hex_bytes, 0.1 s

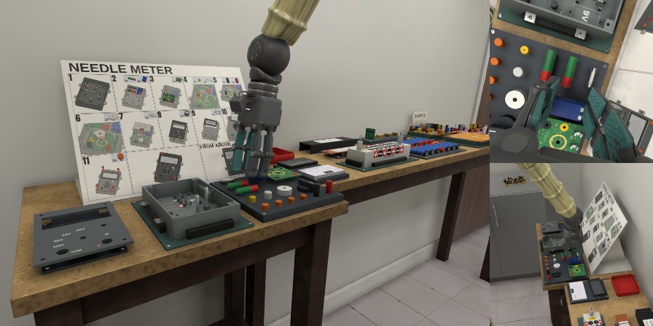R 14 178 644, -15 98 -9, -54 0 84, 47. Camera 219, 0 26 97, 100 -2 0

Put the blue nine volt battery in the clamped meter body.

88C7FB766800800800A75
